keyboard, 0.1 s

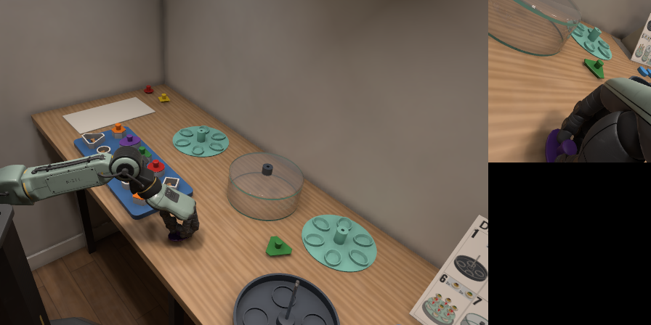R -106 781 741, 0 100 0, 100 0 -4, 11, tips 20 42 148, 31 73 150, 8 71 150, -13 48 73. Base. Camera 812, 6 58 81, 99 -10 0

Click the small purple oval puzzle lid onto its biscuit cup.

> x11 ring 0 1 -1
